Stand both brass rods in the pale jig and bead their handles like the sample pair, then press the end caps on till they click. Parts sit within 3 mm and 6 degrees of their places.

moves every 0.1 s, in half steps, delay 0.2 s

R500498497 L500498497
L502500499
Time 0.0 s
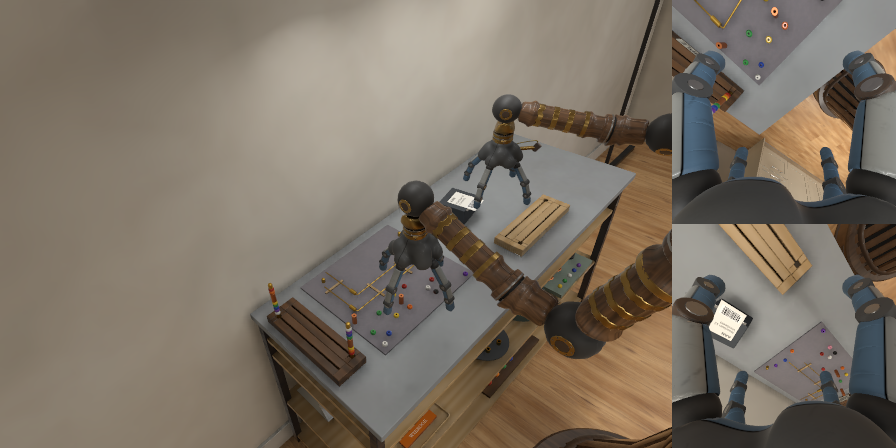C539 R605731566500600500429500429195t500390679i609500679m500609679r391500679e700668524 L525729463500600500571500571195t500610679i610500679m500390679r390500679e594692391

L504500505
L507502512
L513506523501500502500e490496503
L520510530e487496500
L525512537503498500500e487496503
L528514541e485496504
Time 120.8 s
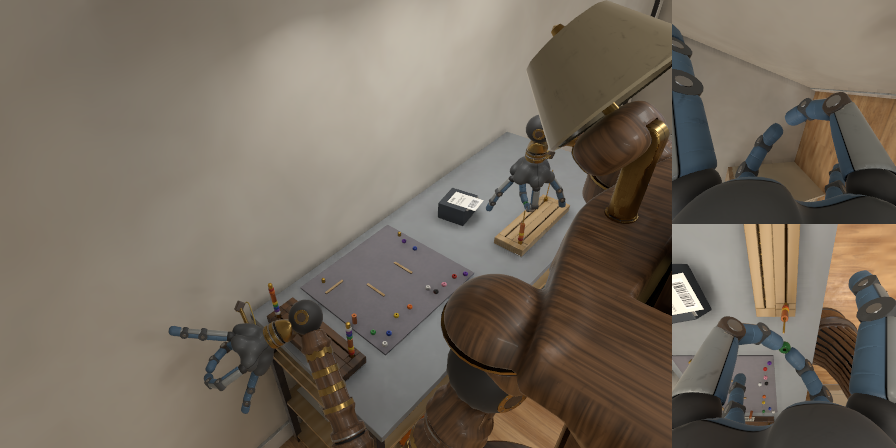C539 R629745558500600500496500400012t500485662i616500677m500516662r384500677e716682502 L394738409411536473483528594012t500516663i644500659m500484663r357500660e495766346

R500498497
hold
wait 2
R498498494
hold
hold
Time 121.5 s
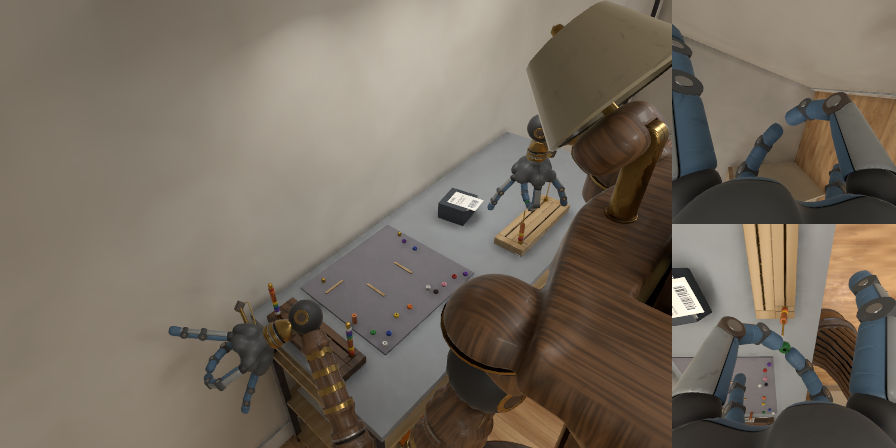C539 R630744558500600500496500400012t500485662i616500677m500516662r384500677e717682502 L394738409411536473483528594012t500516663i644500659m500484663r357500660e495766346

hold
R497512500
R496526501500500503500
R497530500
R499528498
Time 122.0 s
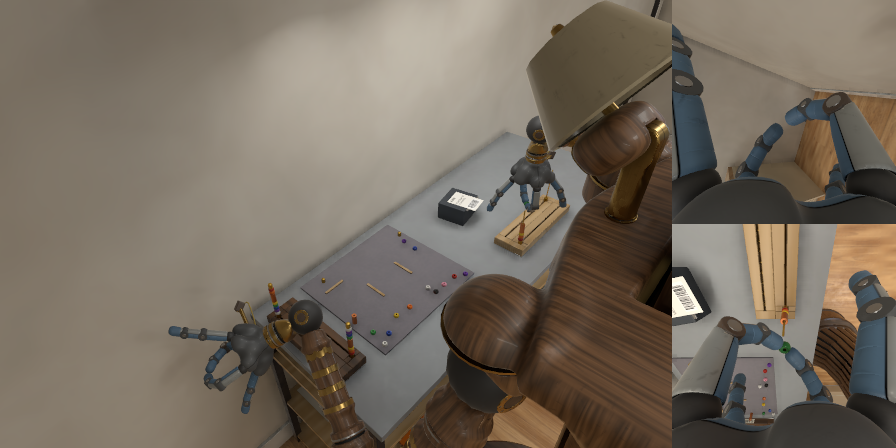C539 R629747558500600500496500400012t500485662i616500677m500516662r384500677e716683502 L394738409411536473483528594012t500516663i644500659m500484663r357500660e495766346

R499528496e496508501
R501530494t500505496m499494496
R502542496
R501552494
R500546497
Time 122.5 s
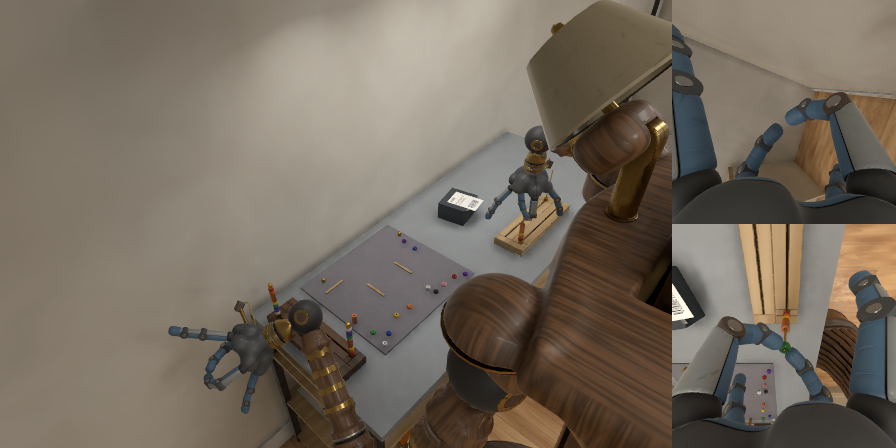C539 R629756558499600500496500400012t500485662i616500677m500516662r384500677e716687501 L394738409411536473483528594012t500516663i644500659m500484663r357500660e496765346

R500532497
R499514496
R499502496
hold
hold
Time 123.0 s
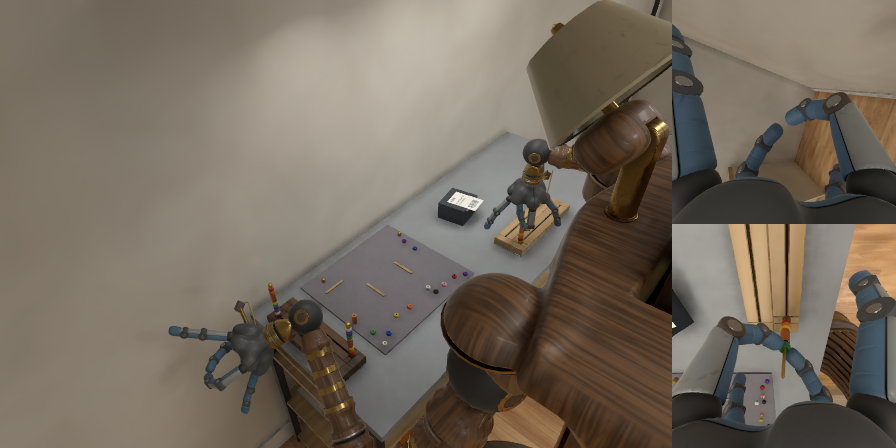C539 R629765558499600500496500400012t500485662i616500677m500516662r384500677e715693499 L394738409411536473483528594012t500516663i644500659m500484663r357500660e496765346

Rt500502498m500497498
Rt500500499m500499500
Rt500499500m500501500
Rt500498500m500502500
Rt500498500
Rt500497500m500503500
Rt500497500i504500498m500503500r496500498
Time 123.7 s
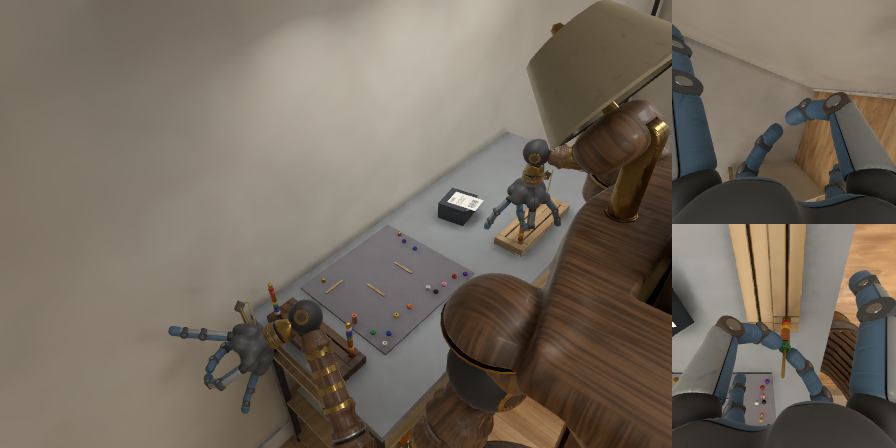C539 R629765558499600500496500400015t500483662i616500677m500518663r384500677e715693499 L394738409411536473483528594012t500516663i644500659m500484663r357500660e496765346

Rt500497500i516500492r484500491
Ri517500491r477500486
Ri516500490m500501500r478500486
R500488497i514500490r486500490
R500468497i513500490r492500493
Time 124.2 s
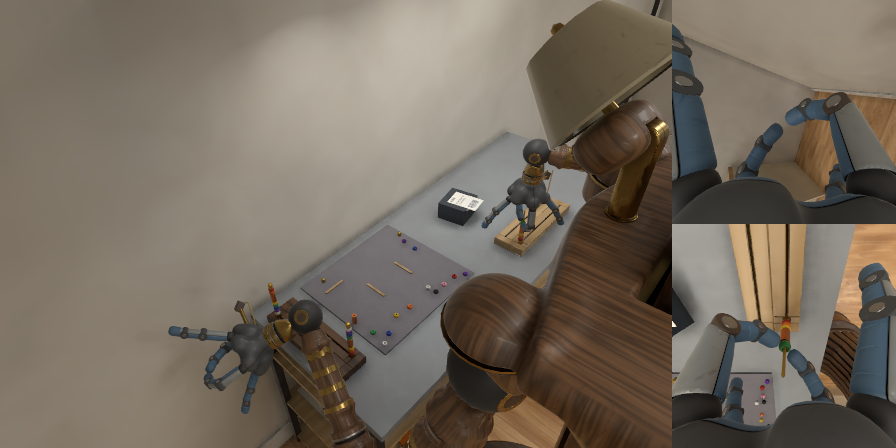C539 R629765558499600500496500400022t500479662i629500671m500521663r371500670e715693499 L394738409411536473483528594012t500516663i644500659m500484663r357500660e496765346

R500444497t500500501r496500496
R500420497i504500496
R486412499r495500496
R460418499i502500498e477456545
R434440502499498498500i505500496r495500496e456466564
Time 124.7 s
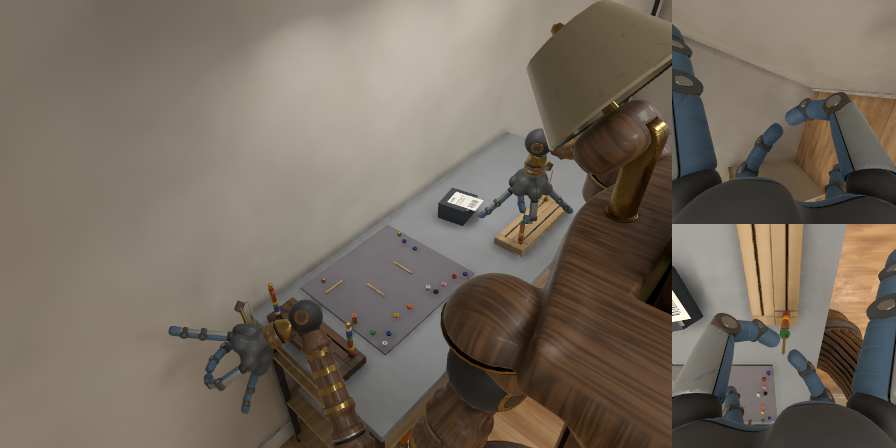C539 R629754558499600500496500400023t500479663i645500659m500521663r359500662e716687500 L394738409411536473483528594012t500516663i644500659m500484663r357500660e496765346

R411472505i505500496e441484574
R399498505i503500497e428498576
R397512504
R402524503501498502500
R409536502i503500497
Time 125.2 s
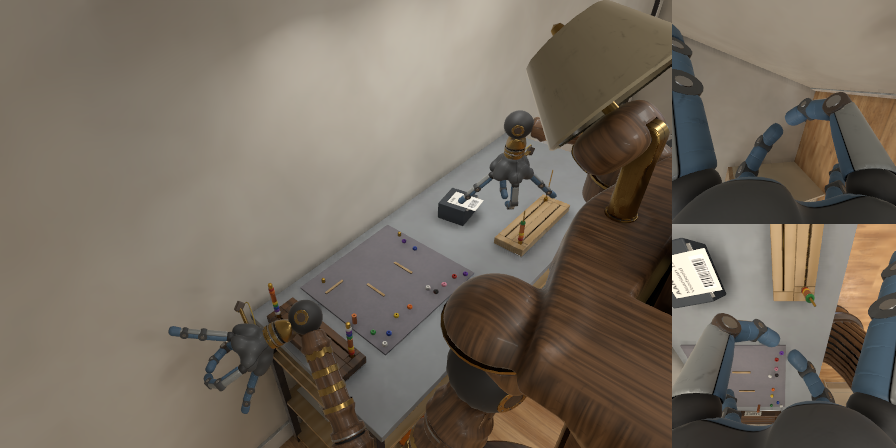C539 R610742560500600500497500400023t500479663i646500658m500521663r354500658e704680517 L393739409411536473483528594012t500516663i644500659m500484663r357500660e496765346

R412546502
R412550502
R413552504e423524539
R413554504501498502500
R414554503
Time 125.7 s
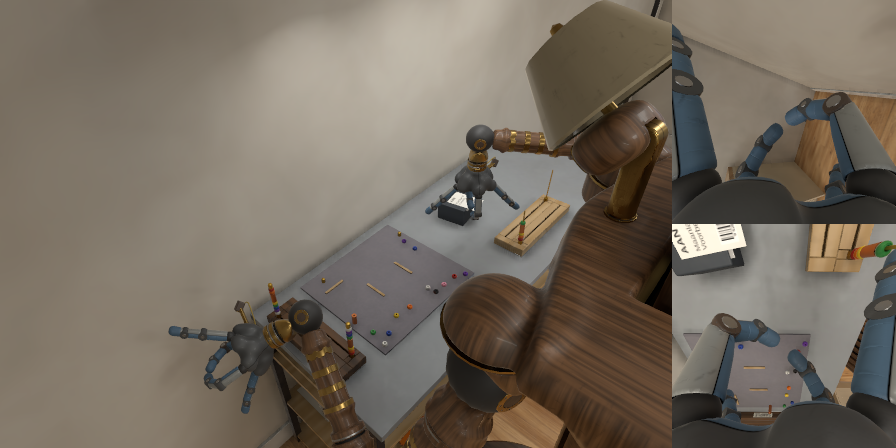C539 R584753562500600499498499400023t500479663i644500660m500521663r354500658e683687531 L394738409411536473483528594012t500516663i644500659m500484663r357500660e496766346

R414552503
R414552503
R414552505503498500500
R416552504
R420548503
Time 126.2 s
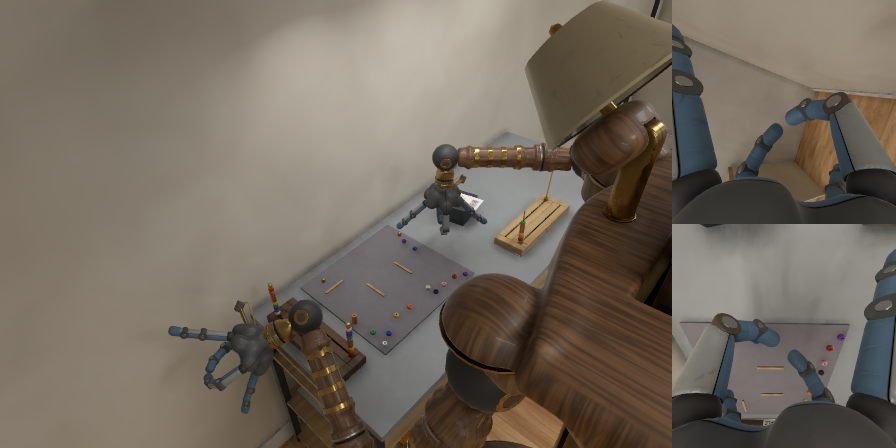C539 R559768564500600499499499400023t500479663i644500660m500521663r354500658e661695539 L393738409411536473483528594012t500516663i644500659m500484663r357500660e496766346

R434540502e435516506
R454528501
R476514502
R492502499
hold
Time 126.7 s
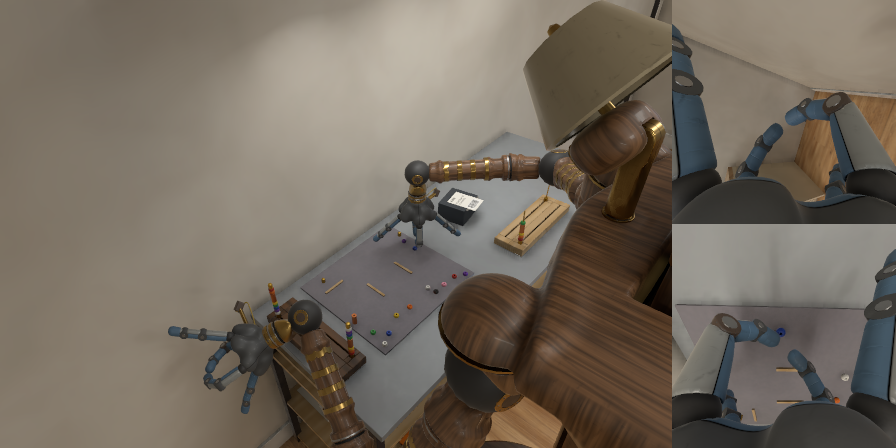C539 R540781565501600499500499400023t500479663i644500660m500521663r354500658e641700542 L393739409411536473483528594012t500516663i644500659m500484663r357500660e496766346

R502498499
hold
hold
hold
hold
hold
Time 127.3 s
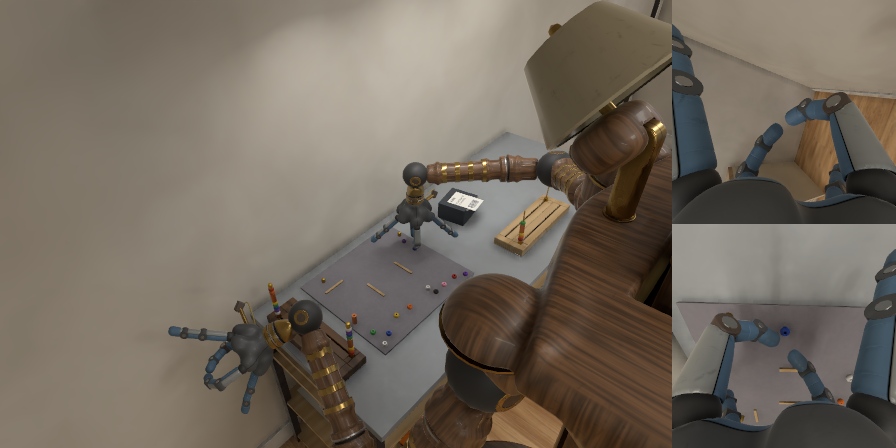C539 R538782565500600500500500400023t500479663i644500660m500521663r354500658e640701542 L393739409411536473483528594012t500516663i644500659m500484663r357500660e496766346

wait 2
R500510497
R502524496
R503536495
R503542495500498500500
R502536496
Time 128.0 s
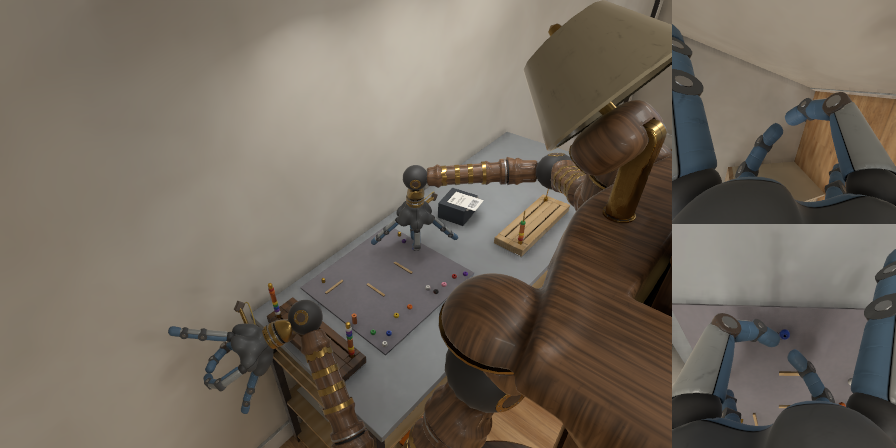C539 R538785565500600500500500400023t500479663i644500660m500521663r354500658e640702542 L393739409411536473483528594012t500516663i644500659m500484663r357500660e496766346

R500526497
R500512497
hold
Rt500499500
hold
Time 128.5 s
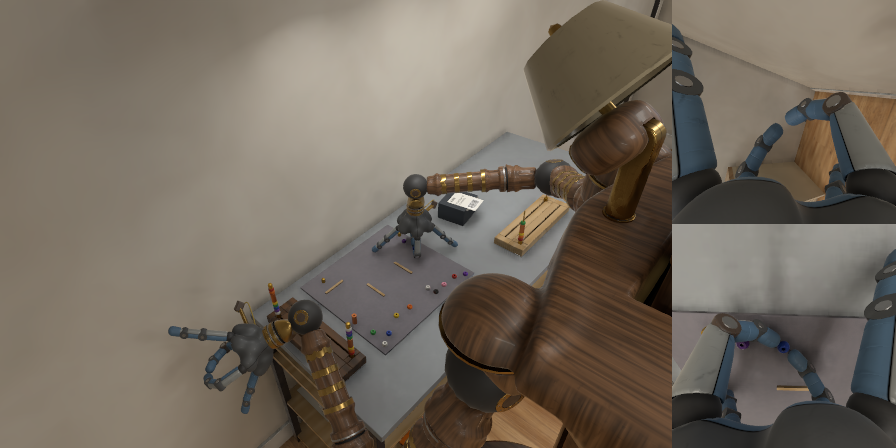C539 R539793565500600500500500400023t500479663i644500660m500521662r354500658e639707540 L393738409411536473483528594012t500516663i644500659m500484663r357500660e496766346

Rt500502500i502500498m500498500
Rt500504500m500496500
Rt500504500
Rt500504500m500495500
Rt500504500m500495500
Rt500499500m500500501
Rt500501499m500498498r501500501
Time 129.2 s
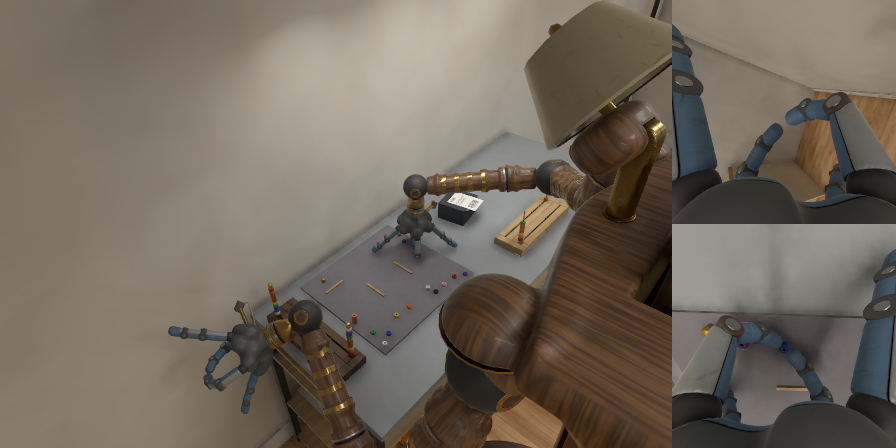C539 R539793565500600500500500400015t500483663i643500661m500517663r354500658e639707540 L393739409411536473483528594012t500516663i644500659m500484663r357500660e496766346

Rt500503497i499500501m500495495r505500504
Rt500505496i495500504m500493494r507500506
Ri492500507m500494496r508500506
R500494497t500505497i491500507r508500506
R500476497t500504498i492500506r508500506
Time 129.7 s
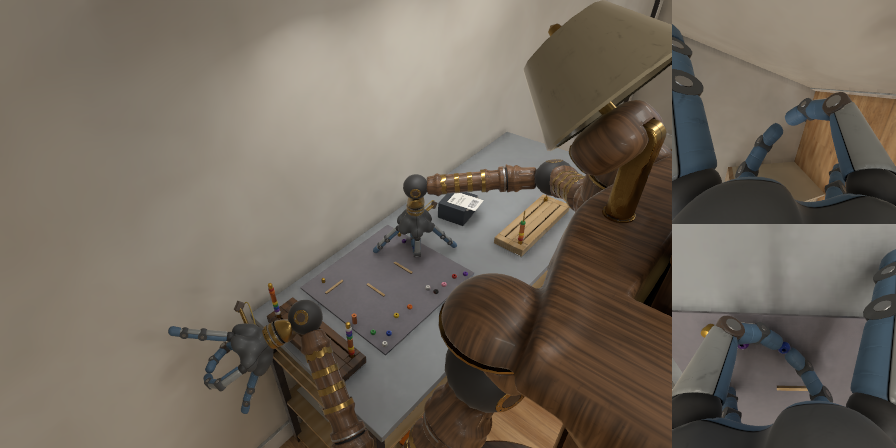C539 R539793565500600500500500400012t500484662i639500663m500516661r359500662e639707540 L393739409411536473483528594012t500516663i644500659m500484663r357500660e496766346

R502456499r508500506e500476510
R512430498i497500502r508500505e511462514
R524410498i498500501m500494496r508500505e526456513
R547408495r508500505
R569418493500502500500i498500501r508500504
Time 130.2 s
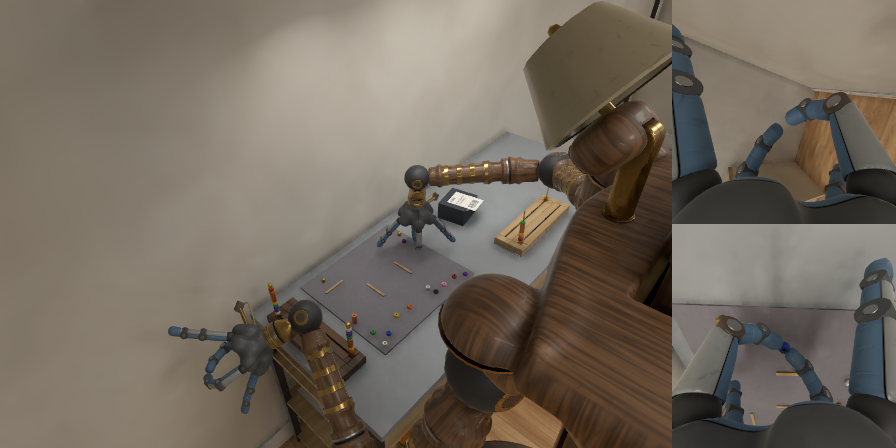C539 R540781565500600500500500400012t500484662i630500670m500516662r371500670e641702542 L393739409411536473483528594012t500516663i644500659m500484663r357500660e496766346

R580424494i496500502
R583428494i495500503r504500502
R583430494i495500503r505500502
R583430492t500504497i495500502e570460484
R583428492
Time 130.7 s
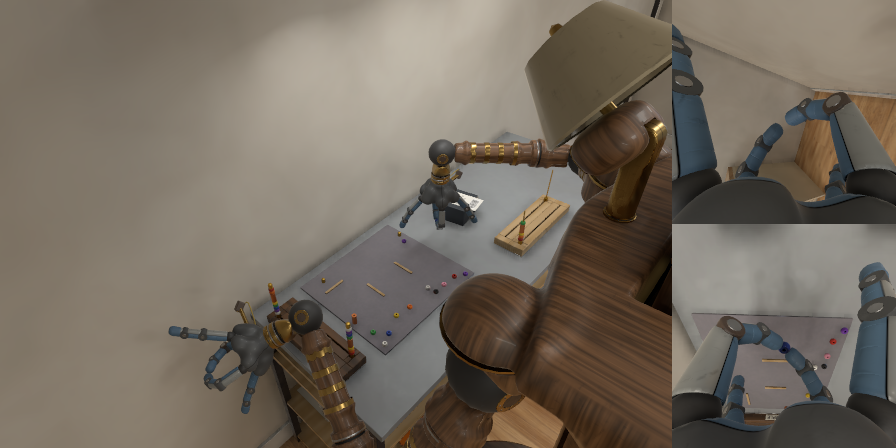C539 R560760563499600501500501400012t500484662i625500673m500516662r380500675e660692540 L394738409411536473483528594012t500516663i644500659m500484663r357500660e496766346

R587432493499502498500
R595454493i496500502
R602476492i495500502
R606492491497502500500e584492448
R609500491
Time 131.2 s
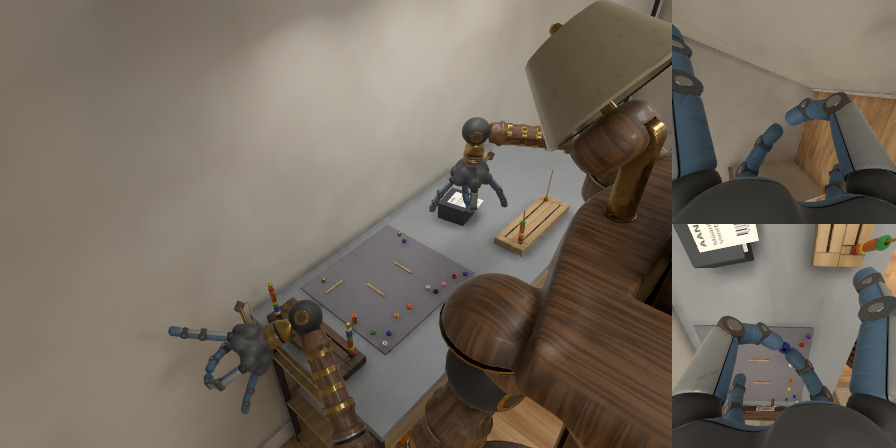C539 R585744562499600501499501400012t500484662i619500676m500516662r384500677e682684533 L393739409411536473483528594012t500516663i644500659m500484663r357500660e496766346

R608502490
R606500491
R603500491500502497500
R596500491
R572500493
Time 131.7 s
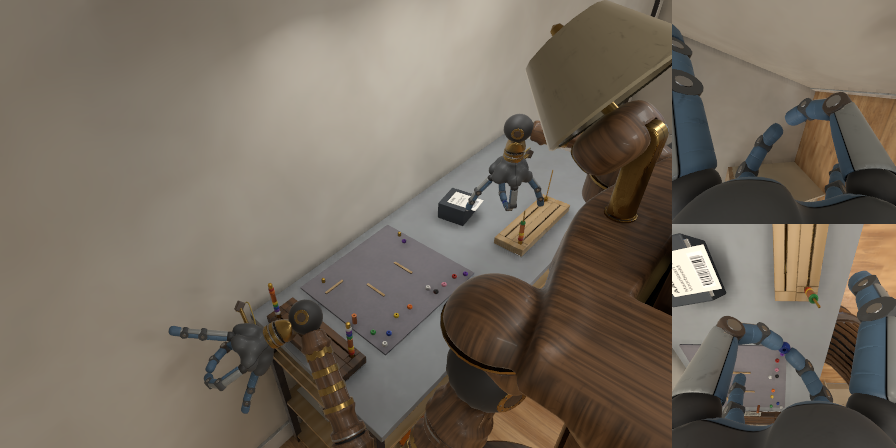C539 R615744560499600500498500400012t500484662i615500677m500516662r384500677e706683514 L394738409411536473483528594012t500516663i644500659m500484663r357500660e496766346

R547500495
R523500497
hold
hold
hold
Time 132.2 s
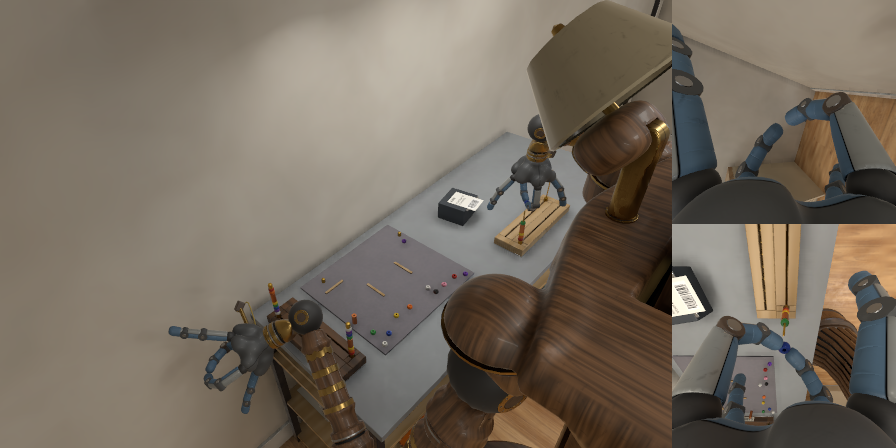C539 R629745559499600500497500400012t500484662i615500677m500516662r384500677e716684501 L394738409411536473483528594012t500516663i644500659m500484663r357500660e495766346

R499514496e497504503
R496530495e496514501
R497532497e496516501
R499530496e496514501
R499538496m499494497
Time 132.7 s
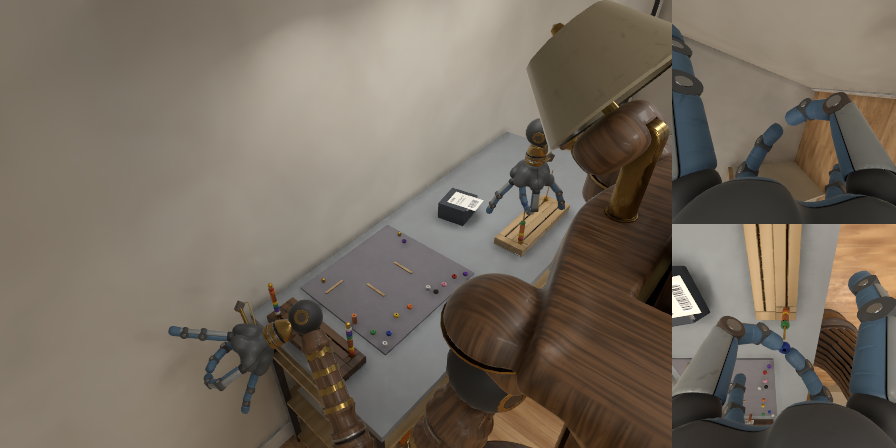C539 R629749558500600500497500400012t500484662i615500677m500516662r384500677e716685501 L394738409411536473483528594012t500516663i644500659m500484663r357500660e496765346

R500544497
R502544496
R502536496
R499518496500500500500
hold
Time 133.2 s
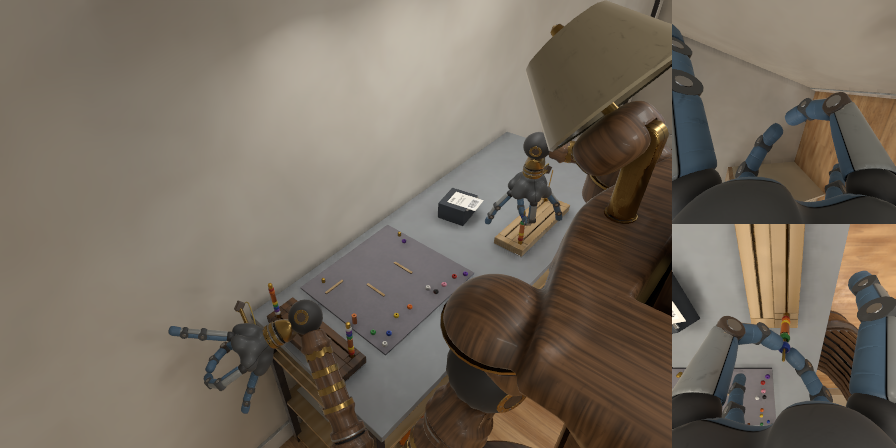C539 R629761558500600500497500400012t500484662i615500677m500516662r384500677e716691500 L394738409411536473483528594012t500516663i644500659m500484663r357500660e495766346

R500498497
R500498497
Rt500503498m499495497
Rt500501499m500498499
Rt500499500m500501500
Rt500499500
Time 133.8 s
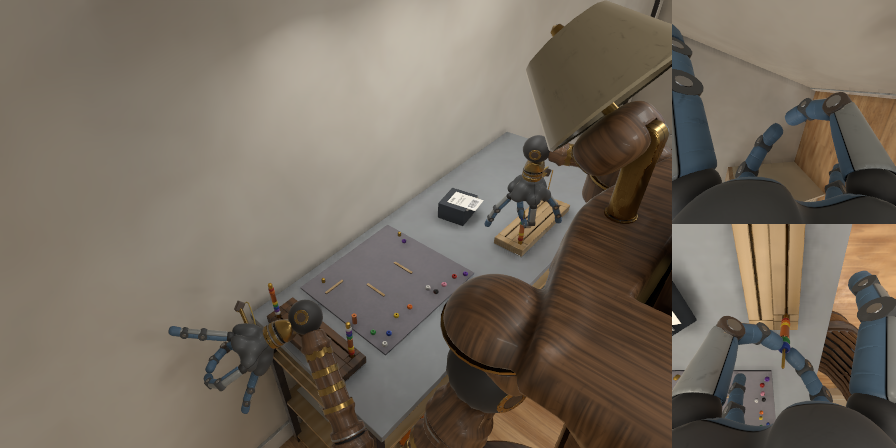C539 R629762558500600500497500400012t500484662i615500677m500516662r384500677e715692500 L394738409411536473483528594012t500516663i644500659m500484663r357500660e495766346

Rt500498500m500502500
Rt500498500m500503500
Rt500497500m500503500
Ri510500495m500503500r490500495
Rt500498500i517500491r481500489
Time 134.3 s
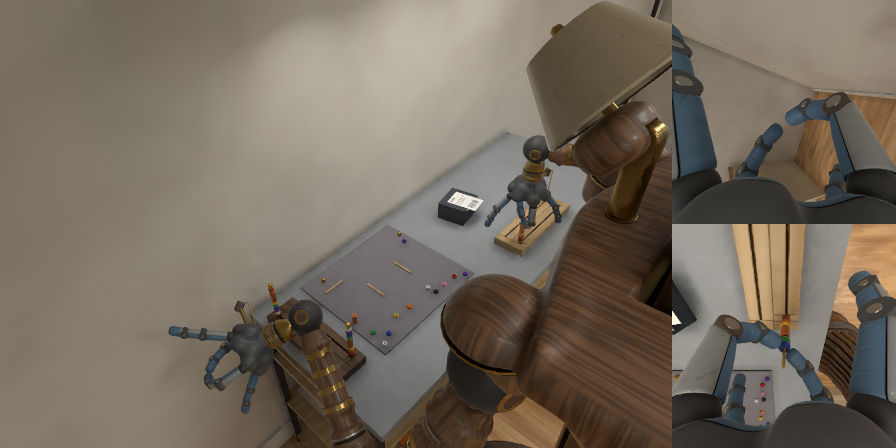C539 R629762558500600500497500400018t500481662i615500677m500519662r384500677e715692500 L394738409411536473483528594012t500516663i644500659m500484663r357500660e495766346

Ri517500490r480500488
R500494497i516500489r481500487
R500478497i513500490r487500490
R500458497i512500491m500501500
R499434496r495500496
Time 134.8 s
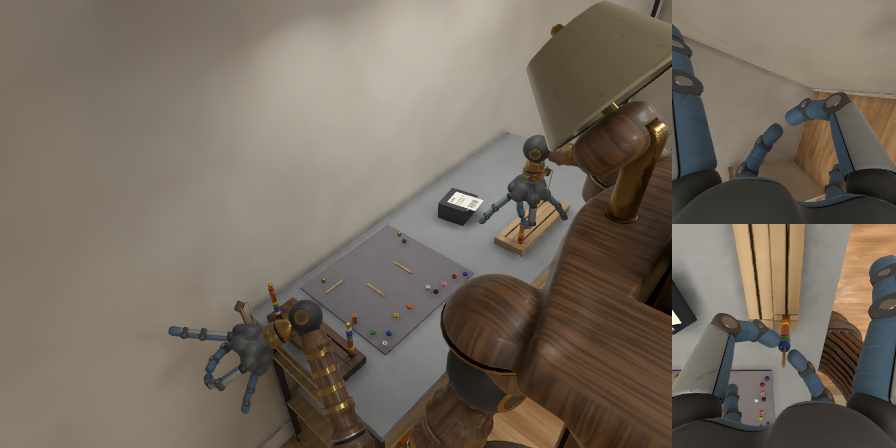C539 R629762558500600500497500400022t500479662i636500665m500521663r361500663e715692500 L394738409411536473483528594012t500516663i644500659m500484663r357500660e495766346

R491420492
R465448479
R440492464i501500500e471500537
R426528457e462520539
R425548455500498500500e459534536
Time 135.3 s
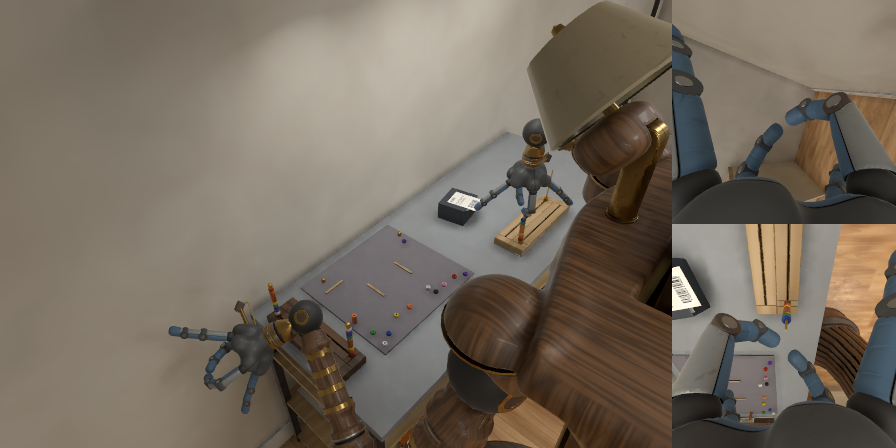C539 R624747555500600500497500400023t500479662i646500658m500522663r354500657e715685503 L394738408411536473483528594012t500516663i644500659m500484663r357500660e495766346

R427556454e455542534
R427556454i501500499e452544533
R427554454e450544533
R427554454500498500500
R425556455
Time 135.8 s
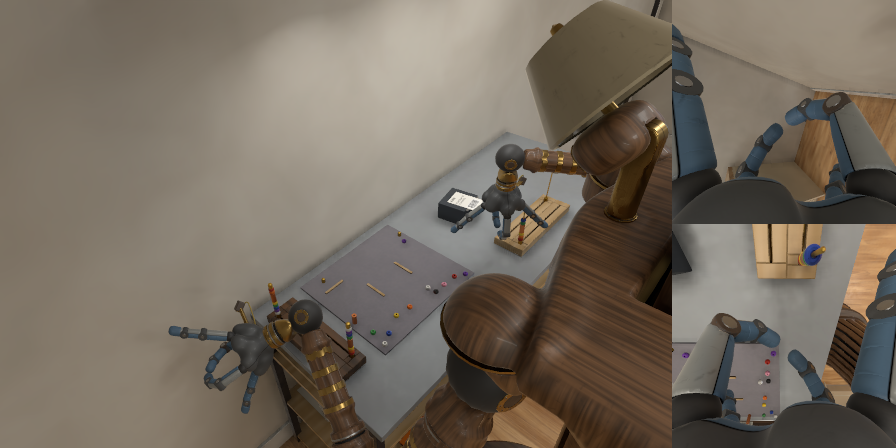C539 R603762544500600500498500400023t500479662i645500659m500522663r354500658e704694513 L394738409411536473483528594012t500516663i644500659m500484663r357500660e496766346

R426556457500498503500
R432552457500498503500
R437546461501498502500
R451534468
R468522480
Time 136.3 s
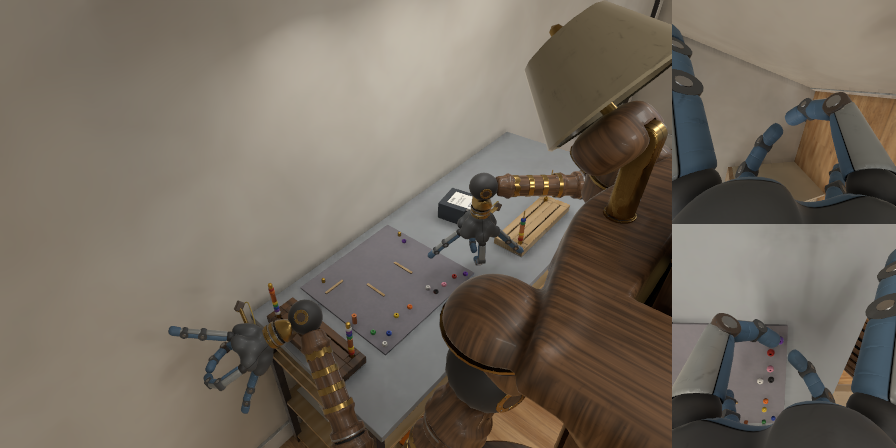C539 R583777533500600500499500400023t500479662i644500659m500522663r354500658e688706521 L393738409411536473483528594012t500516663i644500659m500484663r357500660e495766346

R486510489
hold
hold
hold
hold
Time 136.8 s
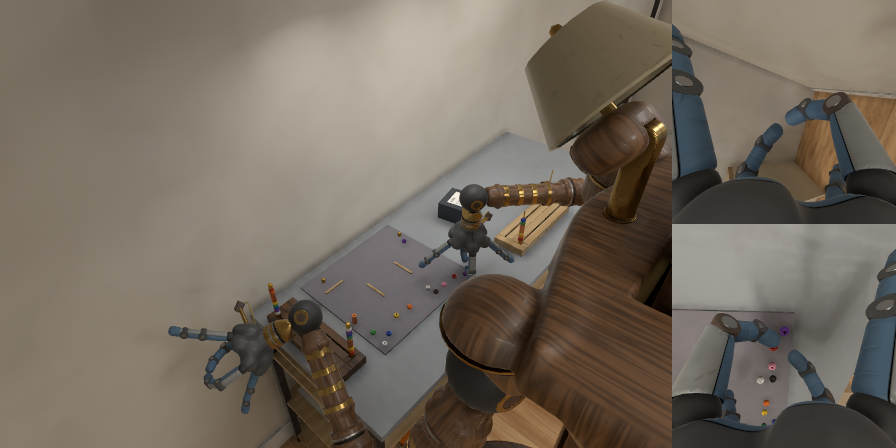C539 R577782529500600500500500400023t500479662i644500659m500522663r354500658e681711523 L393738409411536473483528594012t500516663i644500659m500484663r357500660e495766346

hold
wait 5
R500510497
R500524497
R502538496
R502544496500498500500
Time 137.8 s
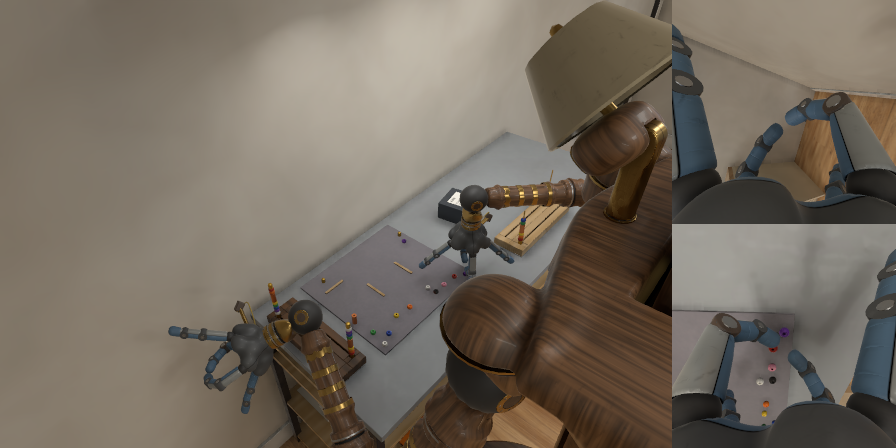C539 R577784529500600500500500400023t500479662i644500659m500522663r354500658e681712523 L393738409411536473483528594012t500516663i644500659m500484663r357500660e495766346

R499536496
R500524497
R500512497
hold
Rt500499501m500500501
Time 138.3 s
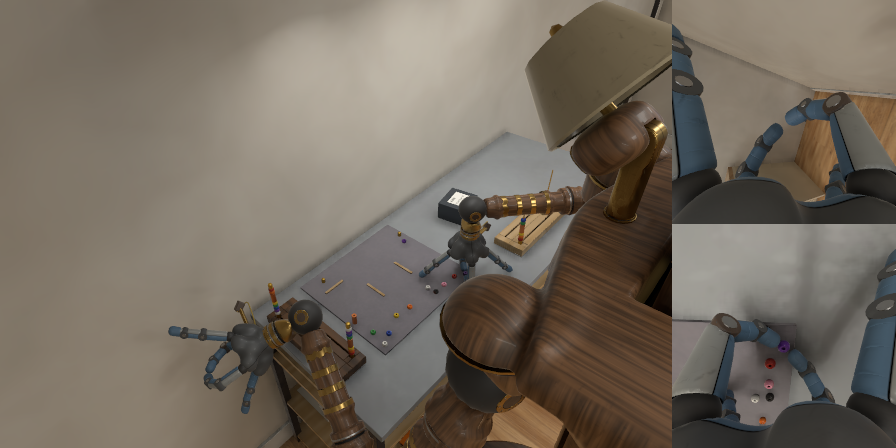C539 R577793529500600500500500400023t500479662i644500659m500522662r354500658e681715521 L393738409411536473483528594012t500516663i644500659m500484663r357500660e495766346

hold
Rt500502501m500498501
Rt500504501m500496501
Rt500504500m500495500
Rt500505500m500495500
Rt500505500m500495500
Rt500500499m500499499
Rt500501498i499500500m500496497r504500503
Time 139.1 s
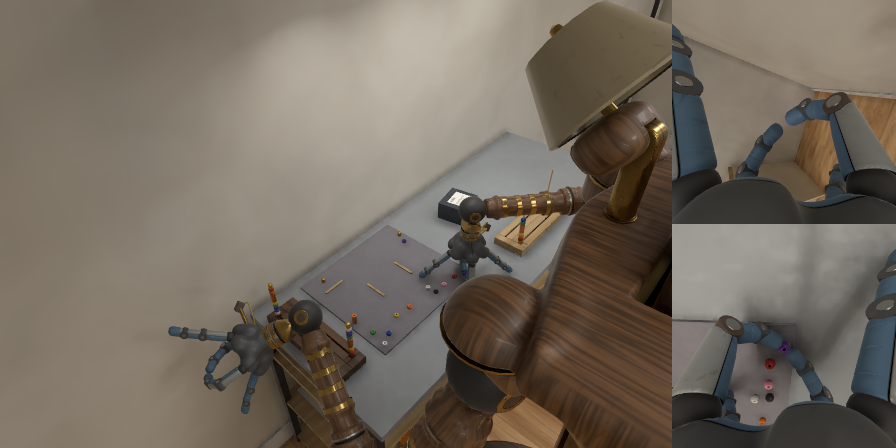C539 R577793529500600500500500400014t500483663i644500659m500517663r354500658e681716521 L393739409411536473483528594012t500516663i644500659m500484663r357500660e495766346

Rt500503496i495500504m500493494r508500506
Ri492500507r508500506
Ri493500506r508500506
R500494497t500504498i494500504r508500506
R500480497i495500504r508500505
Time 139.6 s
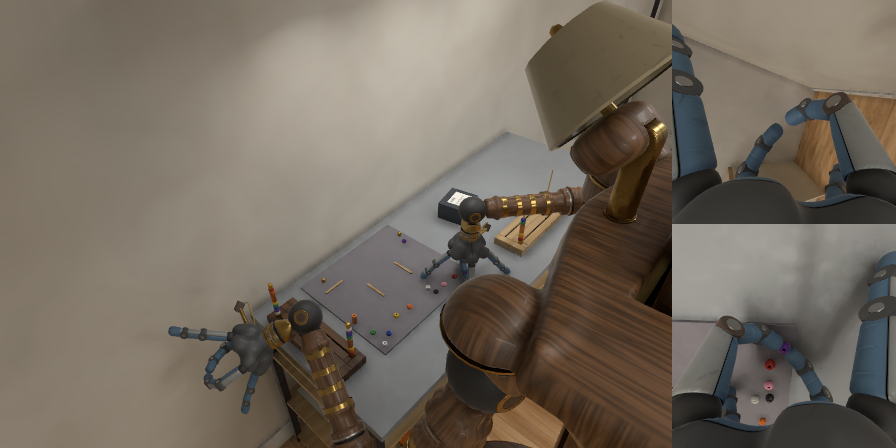C539 R577793529500600500500500400012t500484662i637500665m500516662r361500662e681716521 L393739409411536473483528594012t500516663i644500659m500484663r357500660e495766346

R502462499i497500502r508500505
R507440502r508500505
R516422507t500504497r507500504
R536424519499502498500i499500501m500494497r507500504
R555434530i498500501r507500504
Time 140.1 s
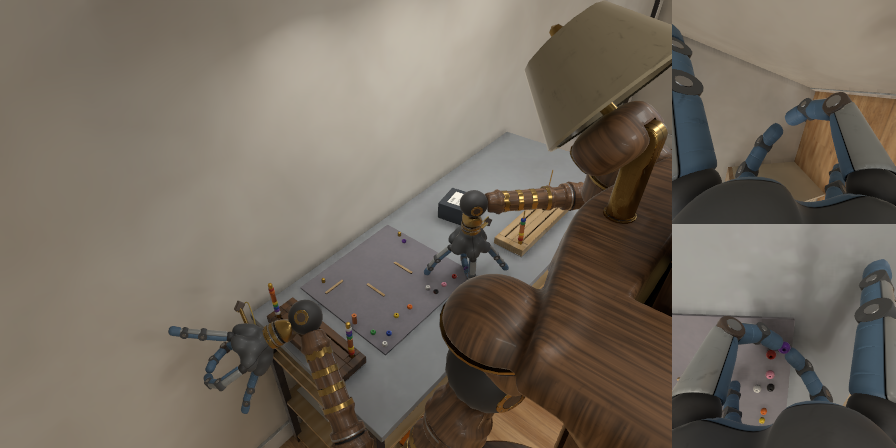C539 R577785529500600500501500400012t500484662i629500671m500516661r371500669e682712522 L393739409411536473483528594012t500516663i644500659m500484663r357500660e495766346

R569442537500502500500
R574448540i500500499r506500503
R574450540m500493496r505500503
R574452540
R572452542499502498500
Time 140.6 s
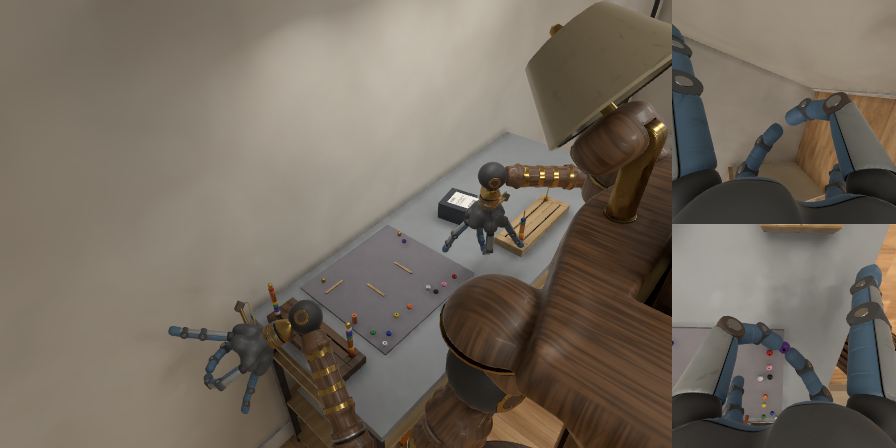C539 R593767538499600500499500400012t500484662i623500675m500516662r380500675e695700518 L394738409411536473483528594012t500516663i644500659m500484663r357500660e496766346

R572450542
R574452540502502499500
R573452539502502499500
R570454539
R563458534
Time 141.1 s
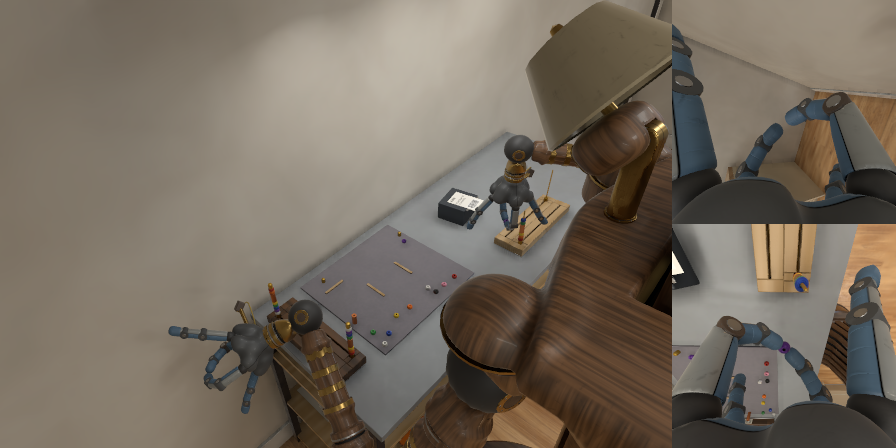C539 R613754550500600500498500400012t500484662i623500675m500516662r384500677e709689509 L393738409411536473483528594012t500516663i644500659m500484663r357500660e495766346

R547468523
R530478514500502500500
R512490506
hold
R500498497502500499500
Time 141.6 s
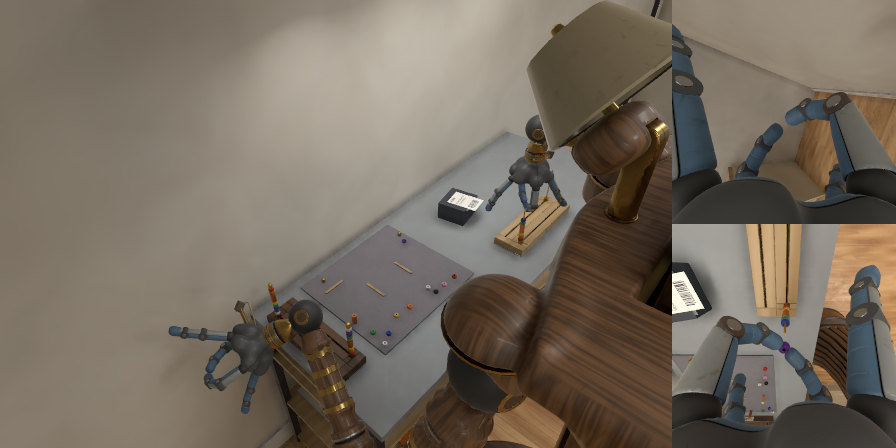C539 R628745558499600500497500400012t500484662i623500675m500516662r384500677e716683502 L394738409411536473483528594012t500516663i644500659m500484663r357500660e495766346

hold
R500500497
R500512497
R499526496
R499530496
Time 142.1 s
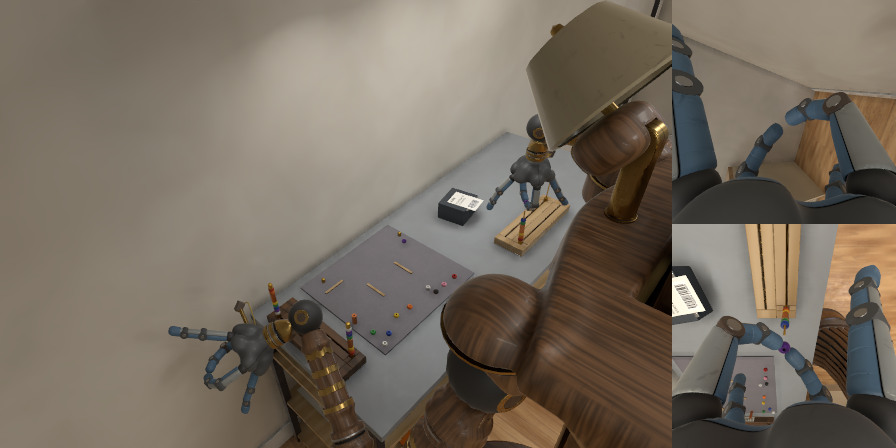C539 R629745559500600500497500400012t500484662i623500675m500516662r384500677e716683502 L394738409411536473483528594012t500516663i644500659m500484663r357500660e495766346

R499530496
R499530496
R501532494
R502532496
R500530497
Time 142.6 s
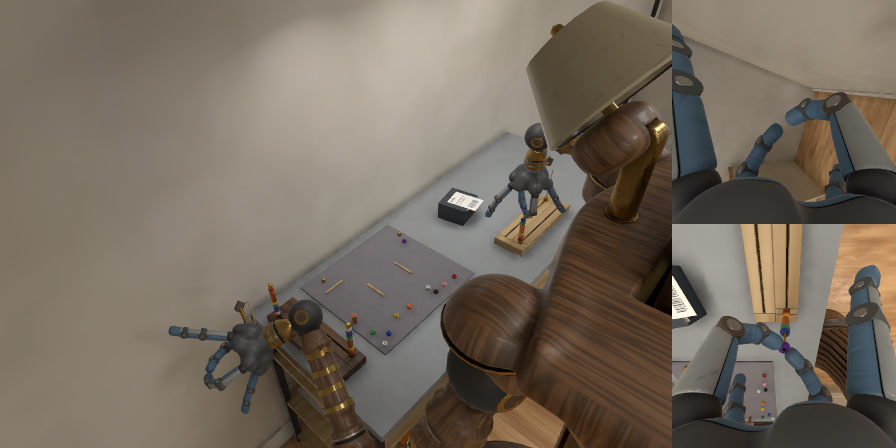C539 R629753558500600500497500400012t500484662i623500675m500516662r384500677e716688501 L394738409411536473483528594012t500516663i644500659m500484663r357500660e495766346

R500516497e497502503
hold
hold
hold
R500498497
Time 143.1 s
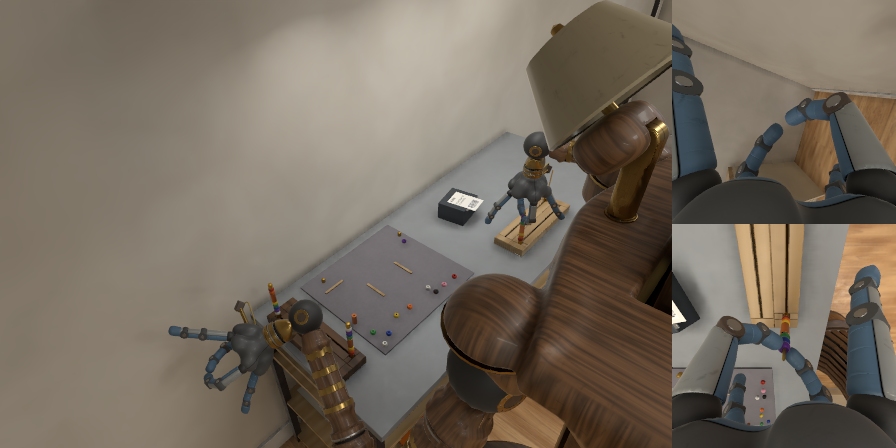C539 R629759558500600500497500400012t500484662i623500675m500516662r384500677e716690500 L394738409411536473483528594012t500516663i644500659m500484663r357500660e495766346

Rt500503498i504500498m501495497
Rt500501499i501500499m500499499
Rt500499500i501500500m500501500
Rt500498500i499500501m500501500
Rt500498500i496500503m500502500
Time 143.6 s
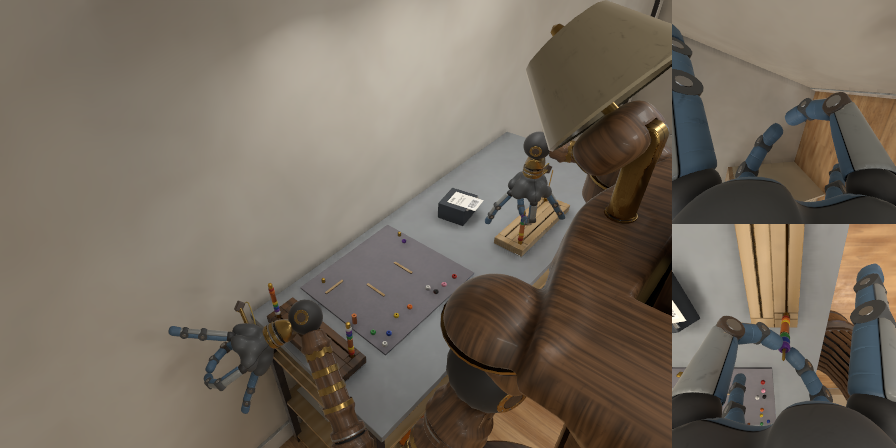C539 R629759558500600500497500400013t500484662i624500674m500516663r384500677e716690500 L394738409411536473483528594012t500516663i644500659m500484663r357500660e495766346

Rt500497500i497500502m500502500
Rt500497500i504500498m500504500r495500497
Ri512500492r484500492
Ri512500492r480500489
Ri516500488r482500489
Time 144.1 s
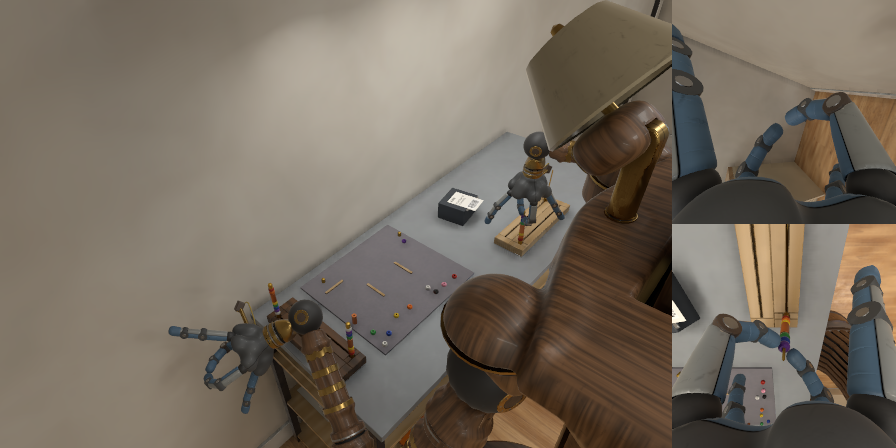C539 R629759558500600500497500400021t500480662i624500674m500520663r382500676e716690500 L394738409411536473483528594012t500516663i644500659m500484663r357500660e495766346

R500492497t500499500i512500491r487500489
R500472497r490500492
R496450495i506500495r492500493
R485428491r494500494
R466430481500502500500i505500496r495500496
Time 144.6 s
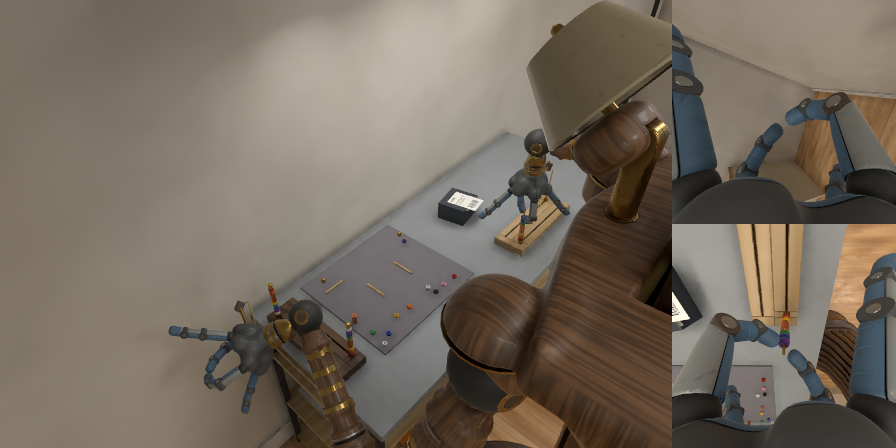C539 R629755558500600500497500400023t500478662i636500666m500521663r360500663e716689500 L394738409411536473483528594012t500516663i644500659m500484663r357500660e495766346

R441472465r496500496
R418516456499504498500
R410538452i505500496e448524553
R410540452500504500500i505500496
R411540451501504502500i505500496
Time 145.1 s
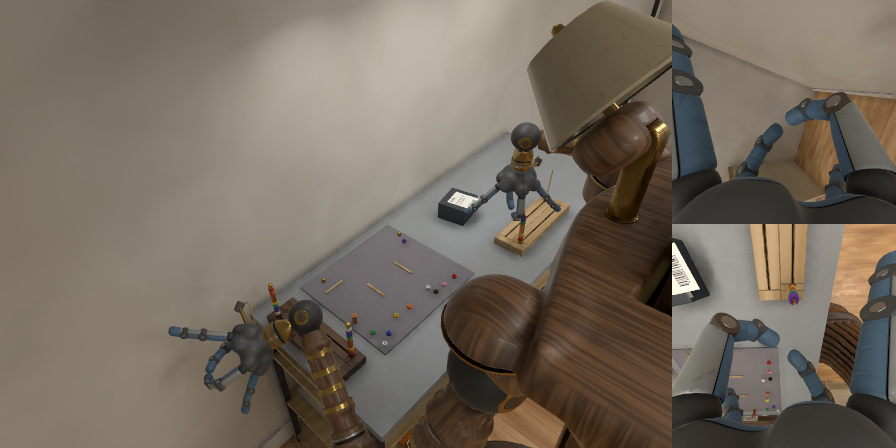C539 R614748551501600500494500400024t500478662i639500664m500521663r357500660e710686508 L394738409411536473483528594012t500516663i644500659m500484663r357500660e495766346

R411540451500504503500i505500496
R413540453498504501500
R413540453500504500500
R411540451501504502500i502500498
R413540453501504502500
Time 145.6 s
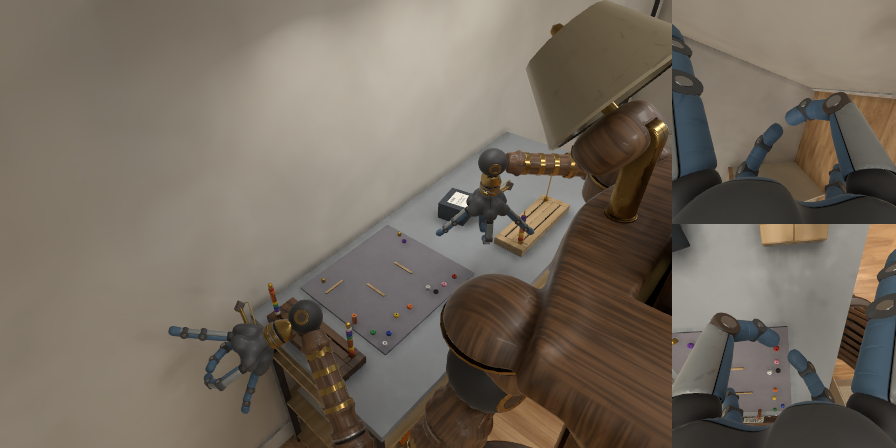C539 R589760538501600500490500400024t500478662i644500659m500521663r357500660e693696522 L394738409411536473483528594012t500516663i644500659m500484663r357500660e496766346

R413540453500504500500
R413540453i503500497
R413540453501504502500
R415540453
R418538456500504503500
